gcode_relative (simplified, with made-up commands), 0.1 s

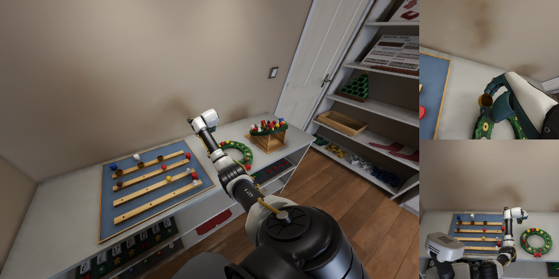R 594 -514 940, 0 0 -100, 76 -66 0, 30, tips 15 22 124, 24 67 125, 7 68 125, -10 42 56, -22 42 51. Base. Camera 72 -62 1473, 58 -53 -63, -66 -75 2

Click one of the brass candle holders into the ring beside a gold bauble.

G91 G1 X-9.6 Y-21.8 Z0.4 A0.1 B0.0 C-1.0 S14.5
